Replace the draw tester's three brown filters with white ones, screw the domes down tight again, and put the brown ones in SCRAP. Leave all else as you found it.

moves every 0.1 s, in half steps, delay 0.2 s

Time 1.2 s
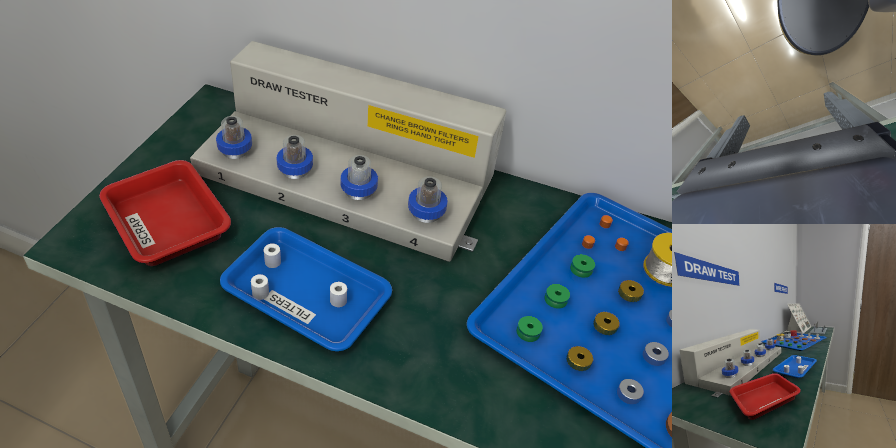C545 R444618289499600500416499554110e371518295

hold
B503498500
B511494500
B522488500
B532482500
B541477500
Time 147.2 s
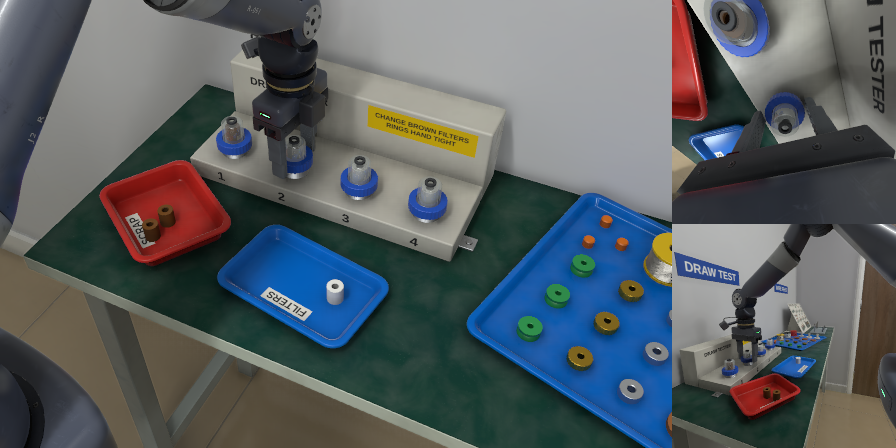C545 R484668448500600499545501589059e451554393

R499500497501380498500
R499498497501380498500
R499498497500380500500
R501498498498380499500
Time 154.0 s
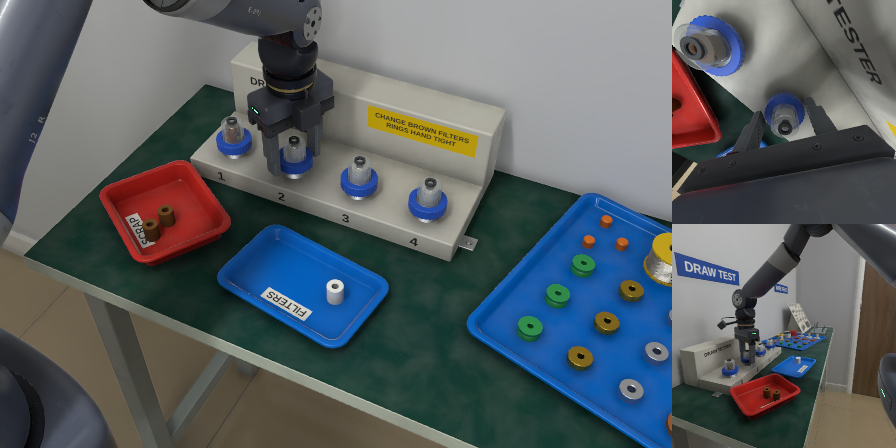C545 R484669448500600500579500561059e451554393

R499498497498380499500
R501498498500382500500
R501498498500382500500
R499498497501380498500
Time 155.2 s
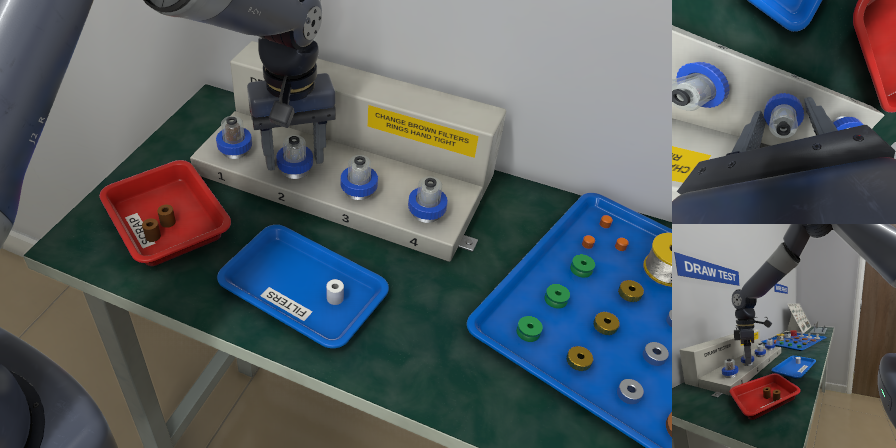C545 R484669448500600500405500468059e451555393

R500498500498380499500
R501498498501380498500
R499498497501380498500
R499498497501382498500
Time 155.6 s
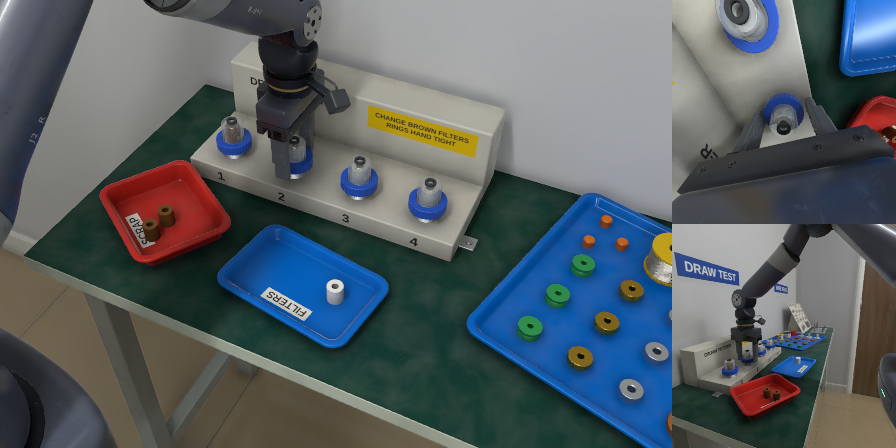C545 R484669448500600500466500406059e451555393

R498498499500380500500
R499498497498384499500
R501498498501420498500
R501498498500468500500
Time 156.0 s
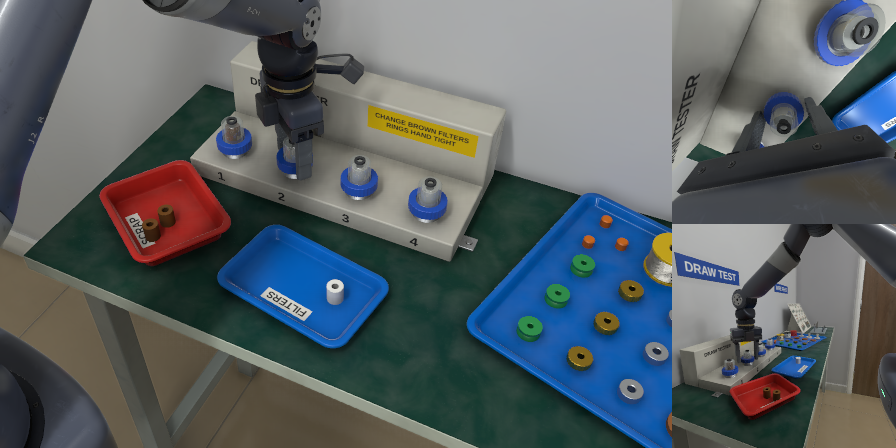C545 R484669448500600500553500415059e451554393

R501498498500494500500
hold
R499498497500502500486
hold
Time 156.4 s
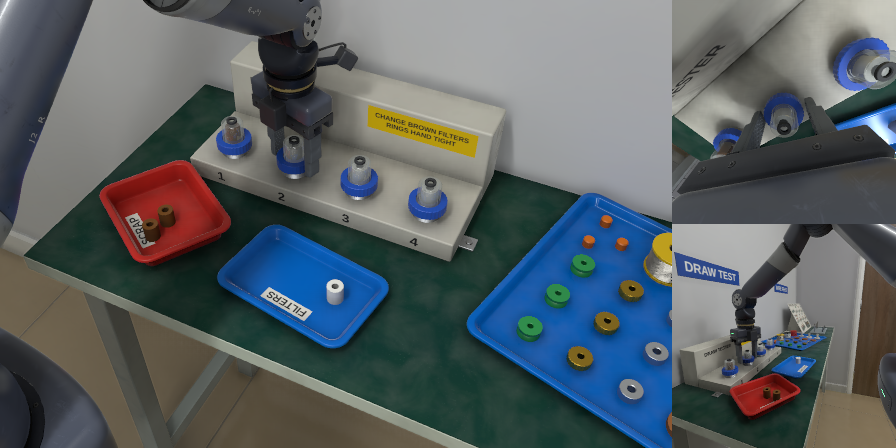C545 R484669448500600500572500431059e451554393

hold
hold
R499498497500502500500
R499498497502540501495
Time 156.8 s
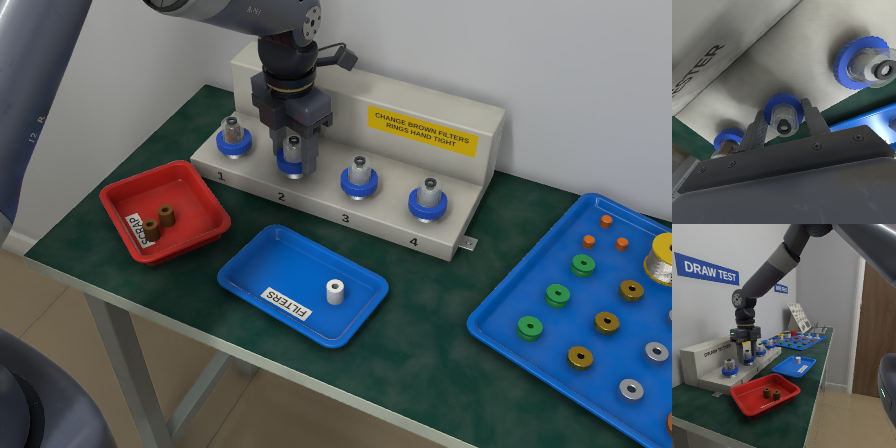C545 R484669448500600500571500430050e451554393

R499498497502588501500
R499498497502614501500
R499498497502620501500
R499498497502620501500
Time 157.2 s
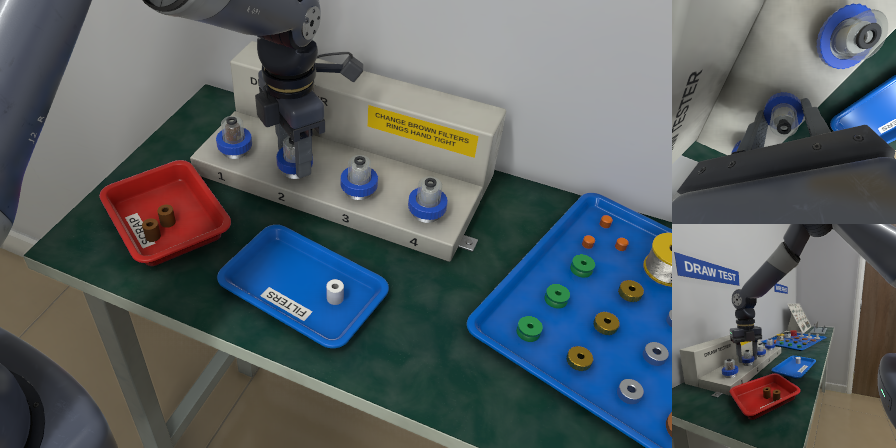C545 R484669448500600500536500407050e450554393

R499498497502620501500
R499498497502620501500
R500498496504620502500
R500498496504620502500
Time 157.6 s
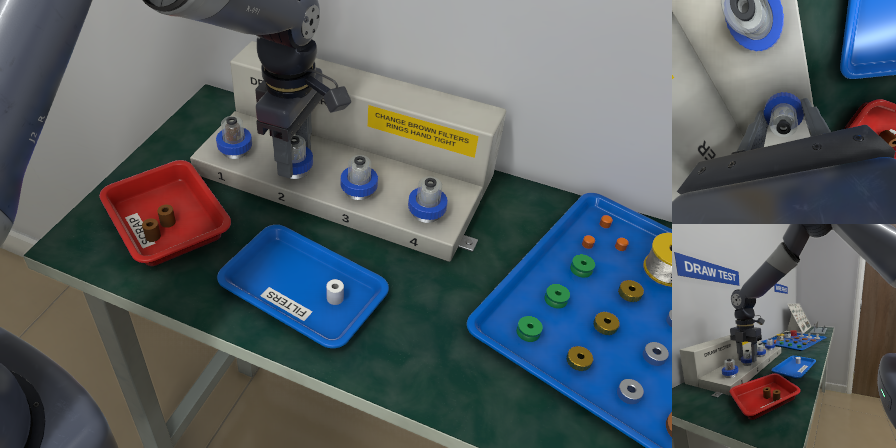C545 R484669448501600499449499414050e450555393

R500498496502622501500
R500498496500620500500
R500498496500620500500
R500498496502620501500
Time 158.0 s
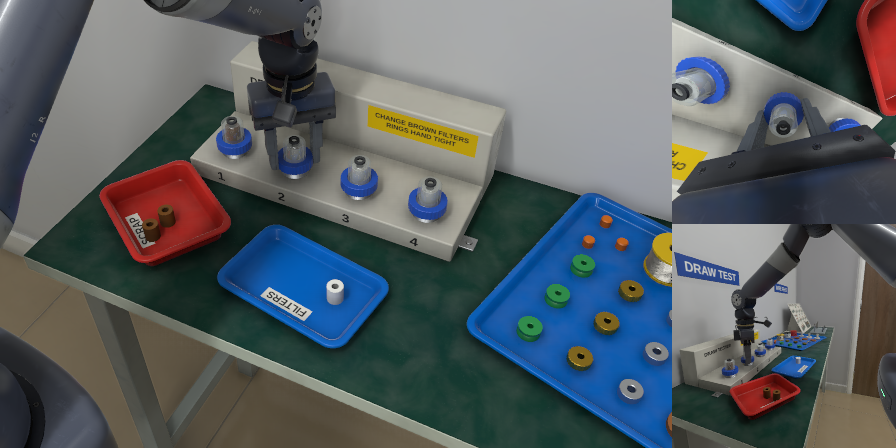C545 R484669448500600499401500486049e451555393

R498498495502620501500
R498498495500620500500
R497498497499620502500
R497498497501620503500
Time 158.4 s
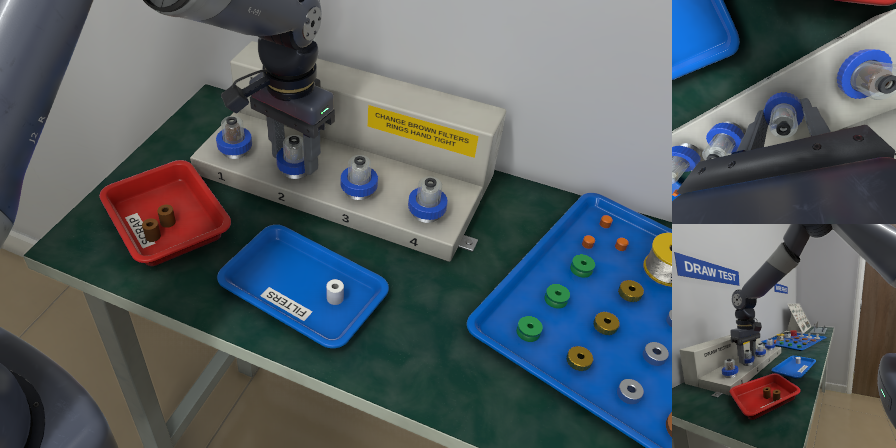C545 R484669448500600500427500569049e451554393

R497498497501618503500
R497498497501620503500
R497498497502620501500
R497498497504622502500
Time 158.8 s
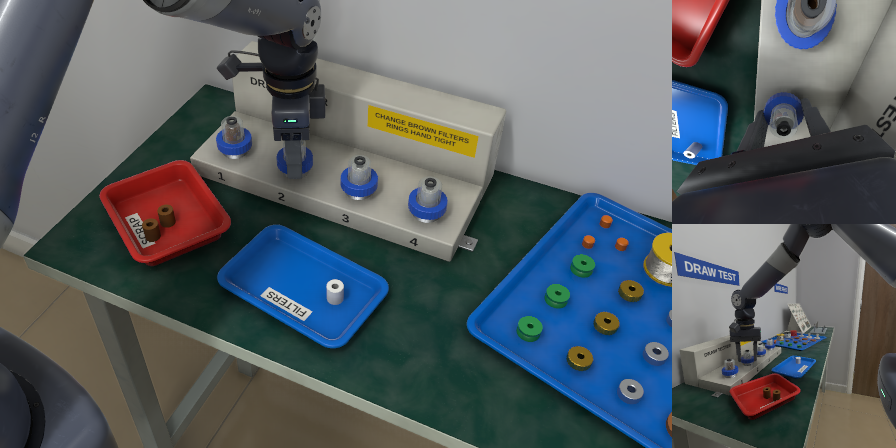C545 R484669448500600499508501600049e451555393

R497498497504620502500
R499498497504620502500
R499498497502620501500
R499498497502620501500
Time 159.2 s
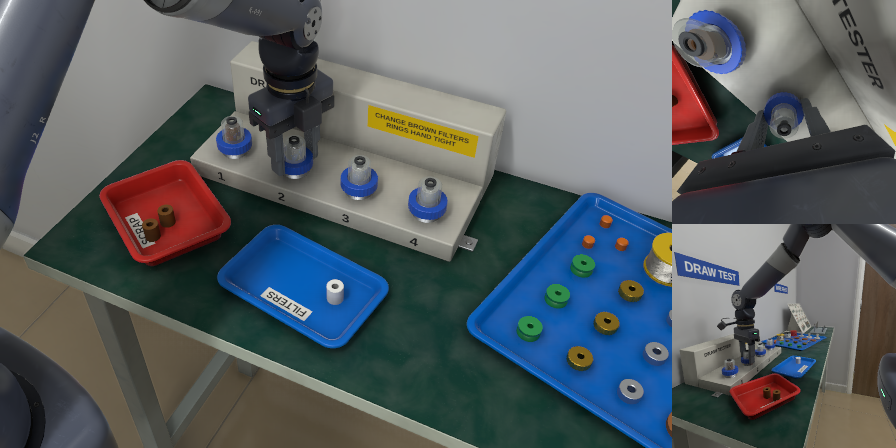C545 R484669448500600499583501555049e451555393

R499498497502618501500
R499498497500580500500
R499498497500532500500
hold
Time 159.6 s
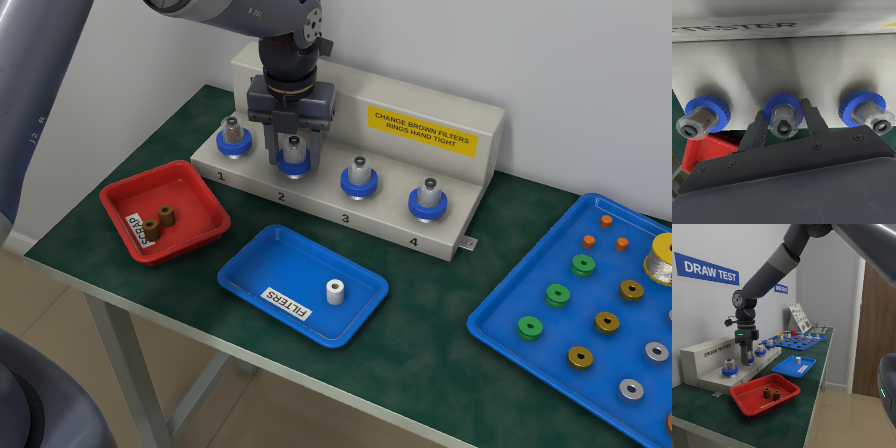C545 R484669448500600500596500473049e451555393

hold
R499498497500500500510
hold
hold
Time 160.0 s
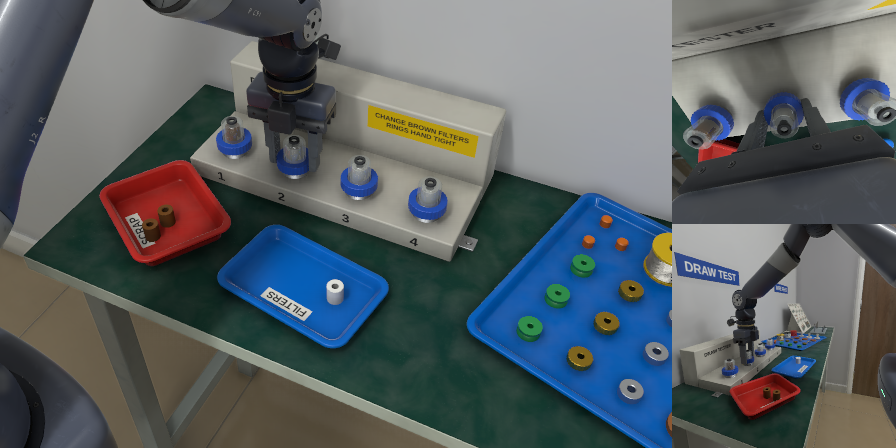C545 R484669448500600500594500467049e451555393

hold
R500498500500484500500
R500498500501442498500
R499500497501408498500
